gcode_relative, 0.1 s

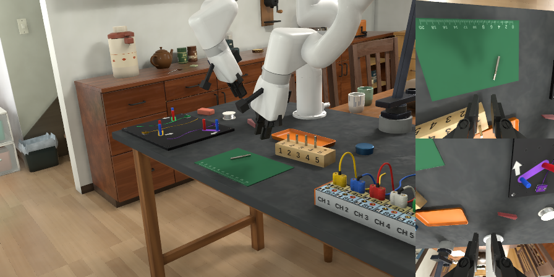R 404 -306 165, -44 5 -90, -8 -100 -1, 20. L 486 -75 97, 9 -28 -95, -3 -96 28, 20. Camera 1207 842 454, -48 -82 -31, -85 53 -8

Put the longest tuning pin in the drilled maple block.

T2 G91 G1 X3.0 Y-7.6 Z-4.0 A1.5 B-3.7 C-0.9 S20.0
